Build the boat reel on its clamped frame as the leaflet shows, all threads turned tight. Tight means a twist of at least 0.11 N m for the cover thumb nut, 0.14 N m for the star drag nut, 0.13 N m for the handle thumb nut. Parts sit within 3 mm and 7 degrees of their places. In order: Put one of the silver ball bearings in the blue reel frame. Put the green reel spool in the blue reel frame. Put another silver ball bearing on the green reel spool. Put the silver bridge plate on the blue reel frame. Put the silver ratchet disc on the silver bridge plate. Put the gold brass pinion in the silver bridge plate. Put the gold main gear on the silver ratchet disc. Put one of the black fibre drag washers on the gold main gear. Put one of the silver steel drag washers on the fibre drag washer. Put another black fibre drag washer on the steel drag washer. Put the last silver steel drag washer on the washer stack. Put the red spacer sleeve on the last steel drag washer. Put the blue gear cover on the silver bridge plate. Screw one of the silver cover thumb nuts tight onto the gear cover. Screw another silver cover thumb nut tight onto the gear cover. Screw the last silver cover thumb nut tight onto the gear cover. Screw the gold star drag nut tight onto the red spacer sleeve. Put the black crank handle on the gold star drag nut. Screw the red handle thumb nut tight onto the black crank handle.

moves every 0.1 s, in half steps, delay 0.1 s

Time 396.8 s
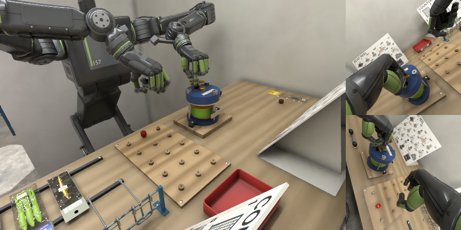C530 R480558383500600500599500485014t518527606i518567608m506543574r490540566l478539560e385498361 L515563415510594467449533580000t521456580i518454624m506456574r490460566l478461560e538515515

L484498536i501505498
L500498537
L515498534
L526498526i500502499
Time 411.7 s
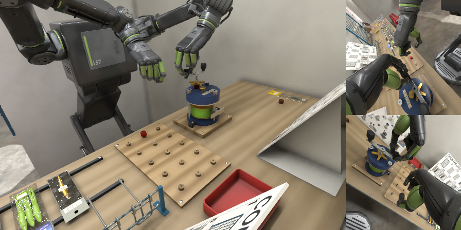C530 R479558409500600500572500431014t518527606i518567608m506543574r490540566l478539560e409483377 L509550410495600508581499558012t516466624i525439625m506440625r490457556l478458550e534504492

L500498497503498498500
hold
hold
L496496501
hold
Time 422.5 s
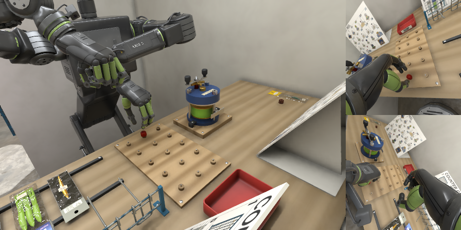C530 R455544362500600500599500485014t518527606i518567608m506543574r490540566l478539560e357503362 L467584389501600500412501548027t514474624i524432625m506432625r490460566l479461559e507521443

hold
hold
L502498503
R504496505 L504500505
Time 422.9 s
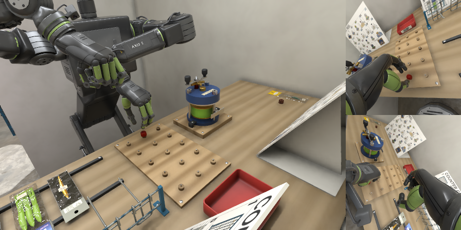C530 R455544362500600500599500485014t518527606i518567608m506543574r490540566l478539560e357503362 L467584389501600500413501548027t514474624i524432625m506432625r490460566l479461559e507521443

L504500505
hold
hold
L505512504501498502500
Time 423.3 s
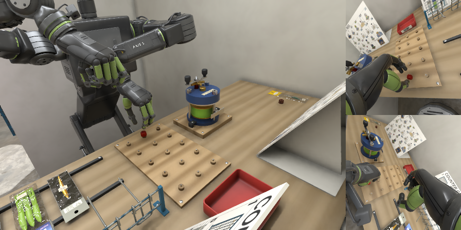C530 R456544362500600500599500484014t518527606i518567608m506543574r490540566l478539560e357503362 L468584390501600500413501549027t514474624i524432625m506432625r490460566l479461559e507521443

L509528506
L509534506
L504532505
L501524504
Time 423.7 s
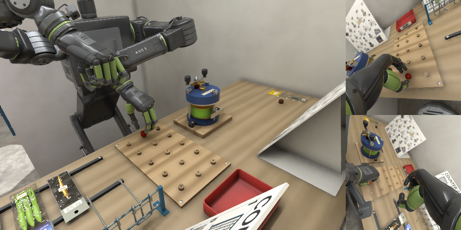C530 R456544362500600500599500484014t518527606i518567608m506543574r490540566l478539560e357503362 L469590390500600501412500548027t514474624i524432625m506432625r490460566l479461559e508525444

L500516503
L500508503
L500502503
hold
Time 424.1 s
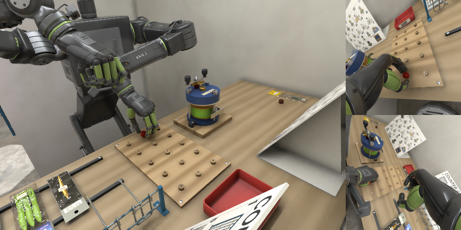C530 R456544362500600500599500485014t518527606i518567608m506543574r490540566l478539560e357503362 L469594390500600500412500548027t514474624i524432625m506432625r490460566l479461559e508527444

hold
Lt501490500i500511500m500511500
Lt501495499i499502499m500503499
Lt500498501i499503500m500504500
Lt500501500i499501500m500501500
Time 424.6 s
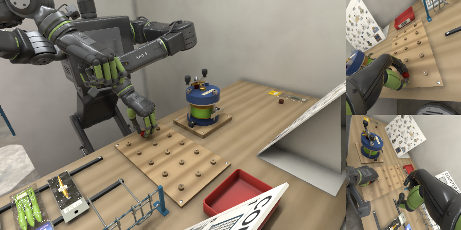C530 R456544362500600500599500484014t518527606i518567608m506543574r490540566l478539560e357503362 L469594390500600500412500548017t515468624i524437625m506437625r490460566l479461559e508527444

Lt501491498i499507499m500507498r500500498l500499499
Lt502481494i499511497m499511496r500500497l501500497
Lt500500501i501500500m500501500r500500501l500500501
Lt500492498i500504499m500503499r499500500l501500500
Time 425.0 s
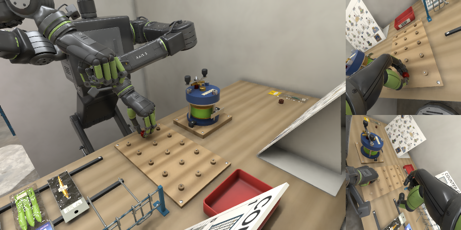C530 R456544362500600500599500484014t518527606i518567608m506543574r490540566l478539560e357503362 L469594390500600500412500548011t516466624i524439625m506441624r490460564l479461558e508527444

Lt501483494i498509497m500507497r500499498l500499498
Lt502480492i498510496m500508496r500500497l501500497
L501494502t502486495i498508497m500506497r500500497l501500497
L501490502r500500497l501499498
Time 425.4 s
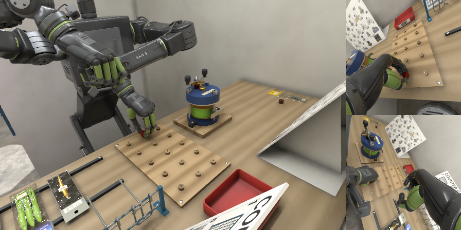C530 R456544362500600500599500484014t518527606i518567608m506543574r490540566l478539560e357503362 L469594390500600501412500548010t515465623i524439625m506441625r490459562l479461556e508527444

L500482503l500500498
L500478503r500500497l500500498
L501476502e501482502
L501478502t501486495r500499497l500499498
